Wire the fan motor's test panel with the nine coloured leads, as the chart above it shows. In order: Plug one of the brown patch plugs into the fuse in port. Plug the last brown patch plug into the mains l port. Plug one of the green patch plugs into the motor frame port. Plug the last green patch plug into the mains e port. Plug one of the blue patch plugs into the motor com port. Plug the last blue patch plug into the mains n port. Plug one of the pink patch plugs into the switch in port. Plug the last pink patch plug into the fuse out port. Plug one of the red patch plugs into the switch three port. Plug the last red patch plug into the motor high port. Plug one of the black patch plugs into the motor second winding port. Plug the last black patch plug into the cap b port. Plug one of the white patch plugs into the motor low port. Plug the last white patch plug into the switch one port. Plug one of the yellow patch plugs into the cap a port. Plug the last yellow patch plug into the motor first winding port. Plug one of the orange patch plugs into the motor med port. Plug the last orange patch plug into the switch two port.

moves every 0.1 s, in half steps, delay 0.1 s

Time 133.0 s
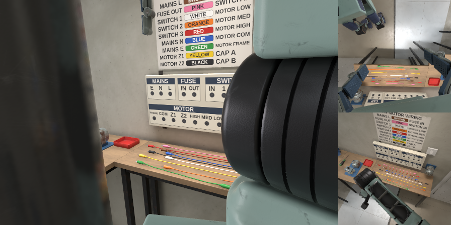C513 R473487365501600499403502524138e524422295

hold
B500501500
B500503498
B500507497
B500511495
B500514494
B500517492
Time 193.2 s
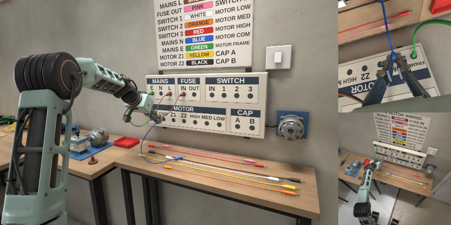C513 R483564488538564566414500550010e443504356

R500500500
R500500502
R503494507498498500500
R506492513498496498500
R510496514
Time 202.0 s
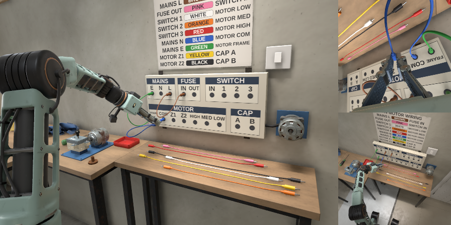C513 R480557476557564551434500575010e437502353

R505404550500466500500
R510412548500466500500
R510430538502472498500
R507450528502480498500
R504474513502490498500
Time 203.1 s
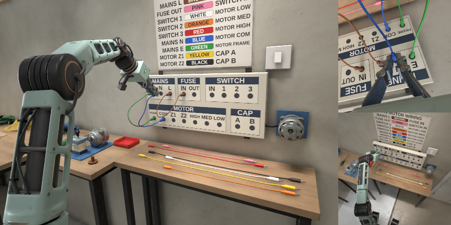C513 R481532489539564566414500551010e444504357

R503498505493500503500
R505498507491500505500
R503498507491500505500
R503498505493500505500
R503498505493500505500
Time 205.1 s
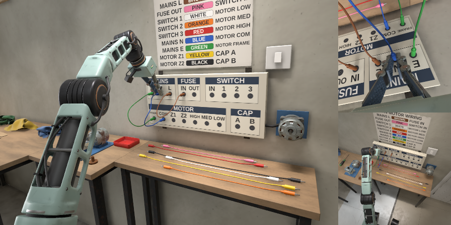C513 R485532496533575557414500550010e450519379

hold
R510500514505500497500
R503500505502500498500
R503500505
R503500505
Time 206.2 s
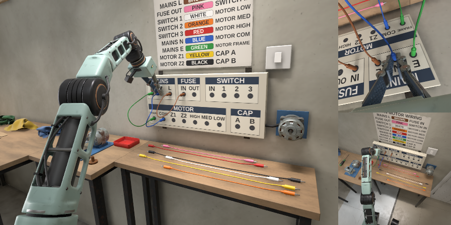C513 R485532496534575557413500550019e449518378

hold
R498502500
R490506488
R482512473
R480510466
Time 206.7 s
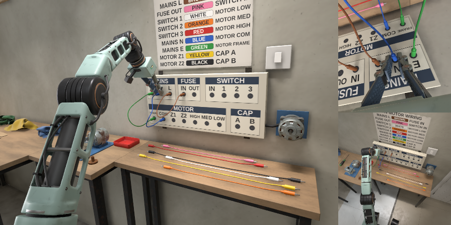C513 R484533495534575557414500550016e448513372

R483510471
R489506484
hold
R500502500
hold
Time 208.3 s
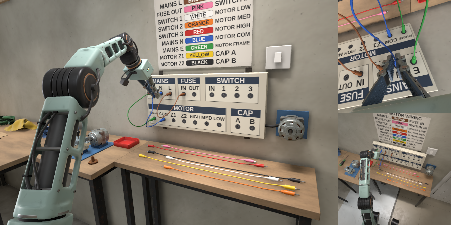C513 R482535490533576556414501550007e447512370

hold
R506500511
R500500502507498497513
R498500500
hold
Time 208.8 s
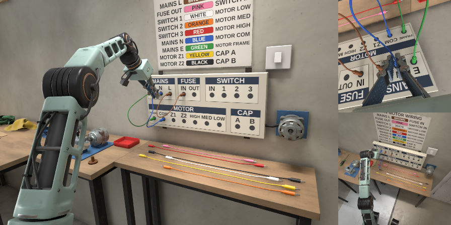C513 R482535490534574558413501550011e447510367

hold
R498496498
R491484482
R484468465500500500508
R492458440502502498500
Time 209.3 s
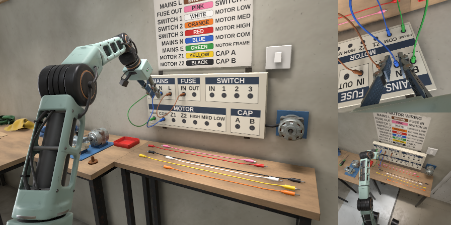C513 R480533488534574558413500550020e445507363

R510462422505504497500
R537480415507506495500
R563504418509508495500
R578522424509510495500
R582530429509514494500
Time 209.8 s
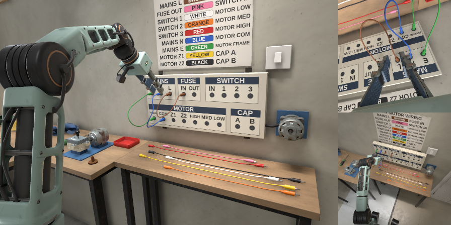C513 R489528467540568561416500554028e443498339

R582540437509518494500
R583550444507522493500
R583562454507530493500
R579570465505534495500
R580576473503536496500
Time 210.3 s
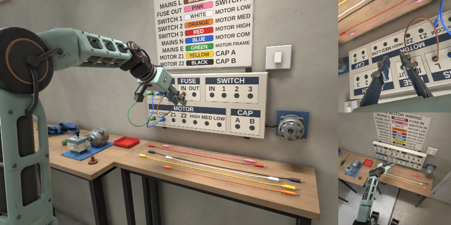C513 R511541452556560557429500570028e443497331

R583576476503538496500
R583570480500538498500
R585568480500538500500
R588570485500538502500
R590568487499536504500
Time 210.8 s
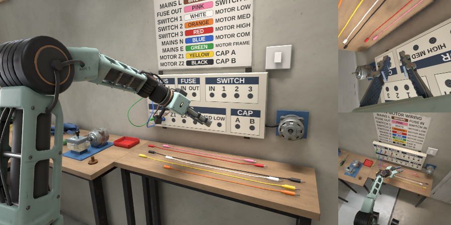C513 R534561446573559534458500591028e448501347

R589566489497532506500
R594564486497532506500
R593558488499530506500
R592554486499530504500
R573542488500522502500
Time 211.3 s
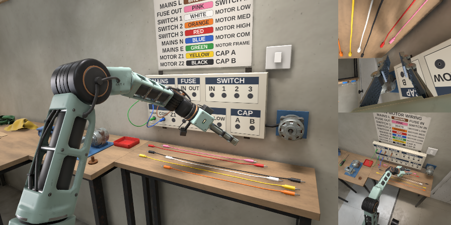C513 R559578443577563510487500599028e460512367

R550530493502514502500
R525514496502508502500
R508504499
hold
hold
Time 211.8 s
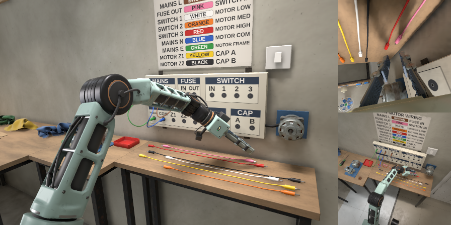C513 R569584441576565502497500600028e464517372

R506514511
R512532524
R513542529
R512540524
R508536514
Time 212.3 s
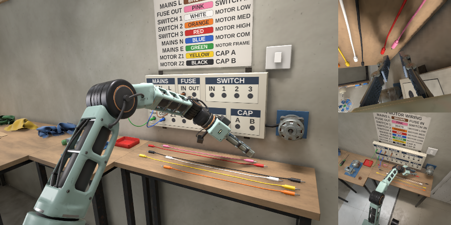C513 R571590446576565502497500600028e467522378

R505530507
R500524502
R500522500
R500514500
R500506500
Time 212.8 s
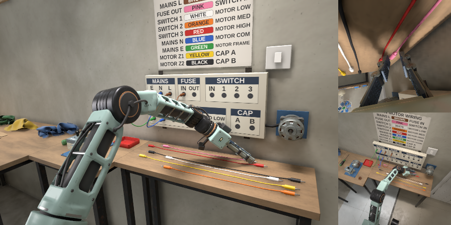C513 R572597447576564502497500600028e467525380

R500506500500500500500
R500506500500500500471
hold
hold
hold
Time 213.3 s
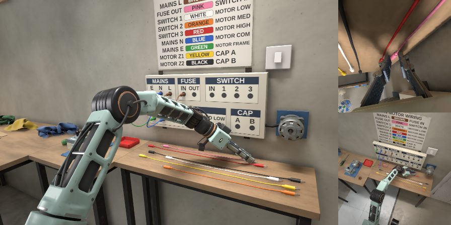C513 R572597447577564502497500600012e467525380

hold
hold
hold
hold
R492484490
R481464478500496502500
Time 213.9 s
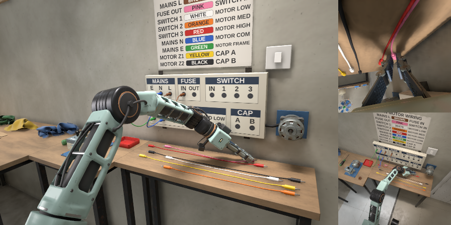C513 R571596446577564502497500600010e466524379

R466440462500488500500
R454434451500478500500
R443428445500470500500
R436430448500466502500
R429430453500464502500
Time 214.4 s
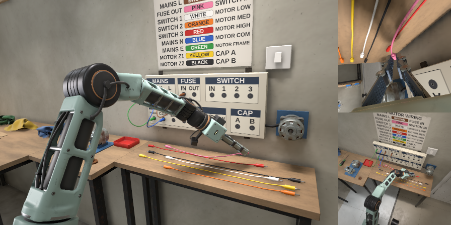C513 R558579434574564520475500597010e455505355

R425430463498464502500
R424428483498464500500
R426426507498464500500
R445424537500462502500
R470420558500462502500
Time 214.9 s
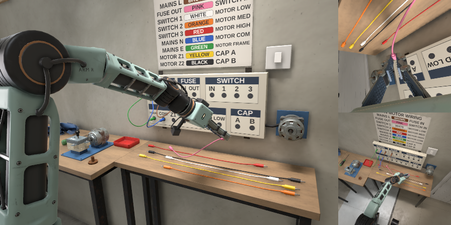C513 R540562431565564541447500585010e446497331

R481416572500462500500
R483420574502464498500
R488420577502462498500
R491426574500462500500
R496442558500470500500
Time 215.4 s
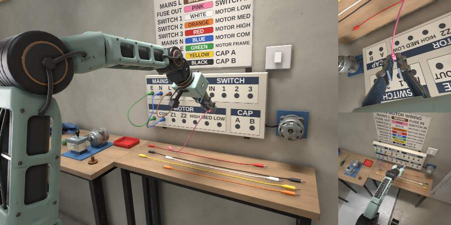C513 R535540450547564560421500561010e452499338

R499460542500480498500
R500480522502490498500
hold
hold
R500500500
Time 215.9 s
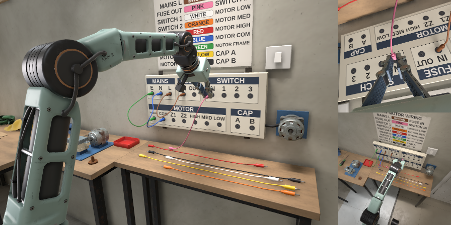C513 R535533458539564566414500551010e455500342

hold
R503500505498498500500
R510500514498496500500
R514500523500496502500
R512500522
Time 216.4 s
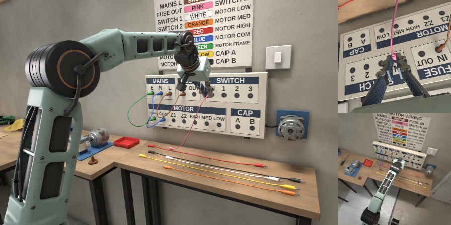C513 R537533460537565566413500549010e458502345

R507500516
R503500507500500498500
hold
hold
R507500516502500498500
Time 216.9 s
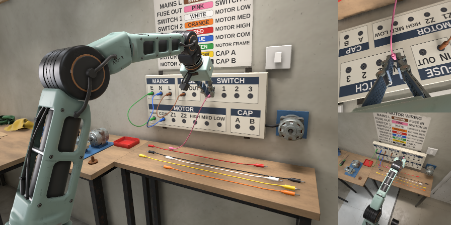C513 R538532462537565566413500549010e459503347

R514500527504500499500
R515502529
R517502531507500497500
R514502527
R511502520
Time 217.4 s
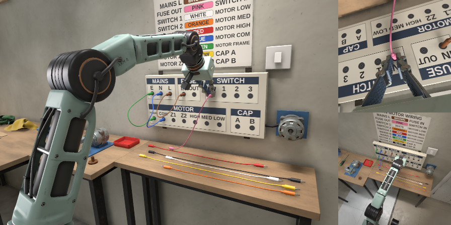C513 R539532464538564567413500549011e461504350

R506500511502498498500
R500500502500498498500
hold
R500500502498498500500
R500500502
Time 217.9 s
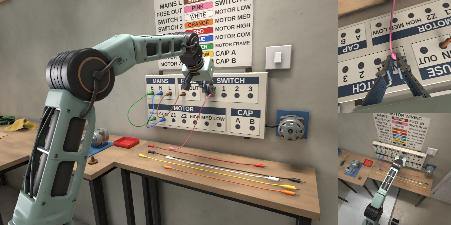C513 R539532464538564567413500549010e461504349

hold
R500502502500498500510
hold
hold
hold
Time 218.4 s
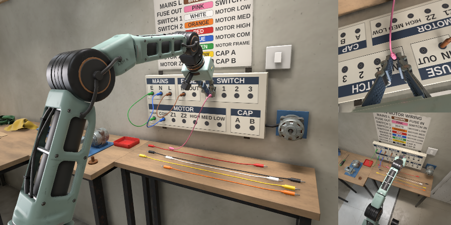C513 R539532465537564567412500548020e461504349

R500500498
R492488486
R481474472500498500500
R459476458500490500500
R441494455500480500500
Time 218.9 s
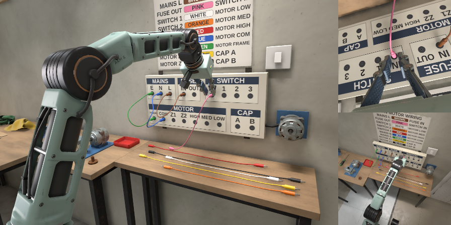C513 R536529461536564568412500547020e457501344

R432516462500470500500
R432536472498466500500
R438552483498464502500
R440560494498464502500
R450572505498464502500
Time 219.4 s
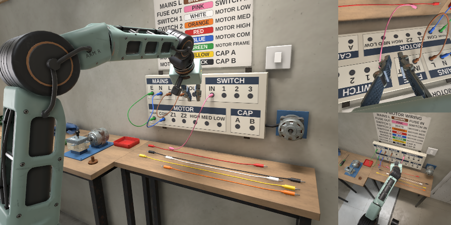C513 R518537453515564575402500520020e451498333

R460578517498464502500
R469586525498464502500
R472584532498464500500
R473580536496464499500
R473580540496462499500
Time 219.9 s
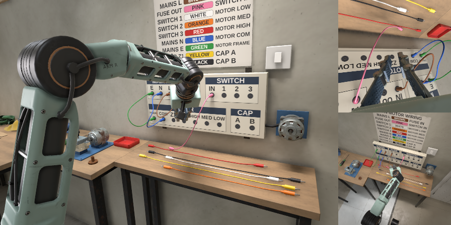C513 R508558459490566575401500487020e461501341

R469576547496464499500
R466572553494464497500
R463564559494466497500
R467556561496468497500
R470544554496474499500
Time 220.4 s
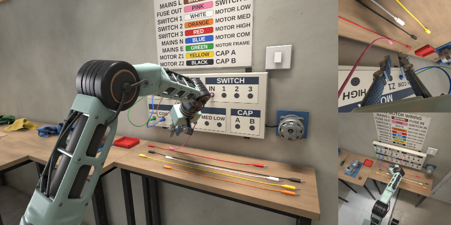C513 R499577472467570564411500455020e475513359

R479530537498482500500
R489512518500492498500
hold
R500498500500500500500
hold
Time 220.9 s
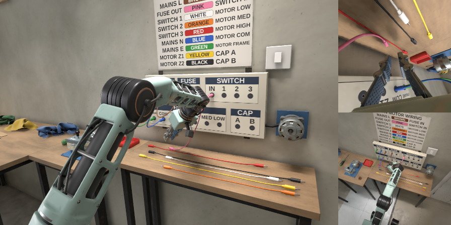C513 R496583479461571559417500445020e478518365

hold
hold
R506516509500500500503
R511532518
R513542521
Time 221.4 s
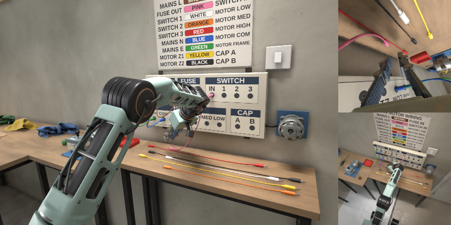C513 R497585481461571559417500444023e480521367

R511536518
R506534511
R501528504
R500522500
R502520500
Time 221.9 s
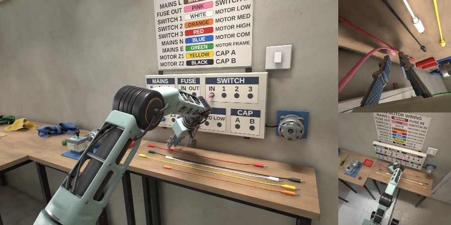C513 R498595484461571559417500444023e482524370

R500512500
hold
hold
R500500500
hold
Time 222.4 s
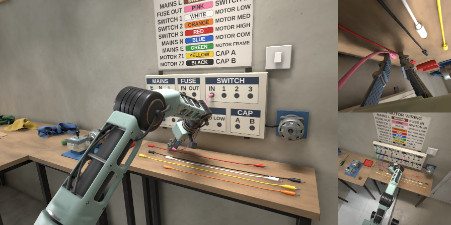C513 R499596484461571559417500445023e483525370

R503500496
R510500492
R512500492
R507500495
hold
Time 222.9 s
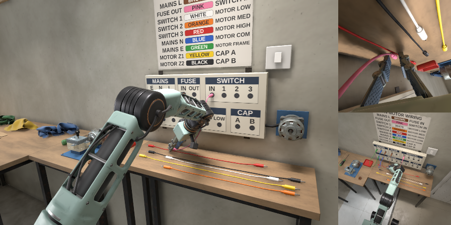C513 R500596482461571559417500444023e484525369

R500500500500500500476
hold
hold
hold
hold
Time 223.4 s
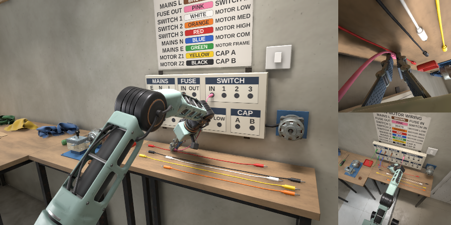C513 R500596482461571559417500444011e484525369

hold
hold
hold
R497482493
R494466487
R492462486
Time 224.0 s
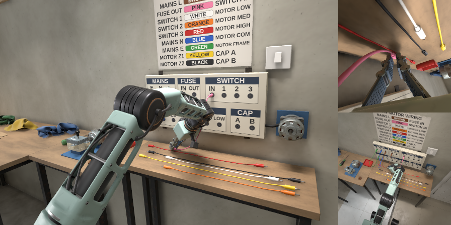C513 R499592481461571559417500445010e482523367

R494472489
R495484493
hold
hold
hold
R506486491502510500500
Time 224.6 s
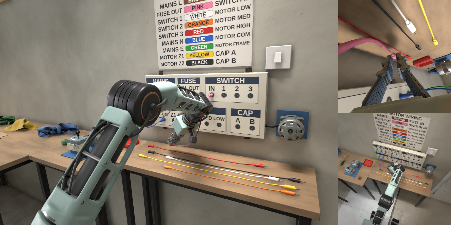C513 R499589480461571559417500444010e481521366

R514468480504520503500
R521450471506528503500
R526444468504532503500
R531436465504536501500
R530436469504536501500
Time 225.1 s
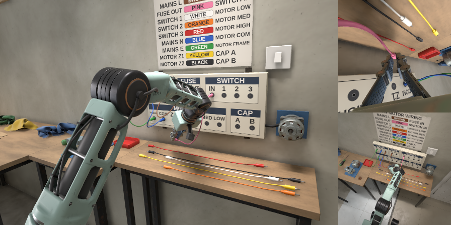C513 R504577473474568569406500465010e472509353

R529436473506536501500
R527434476506536501500
R524434480504538501500
R521434483504538501500
R521432487504538499500
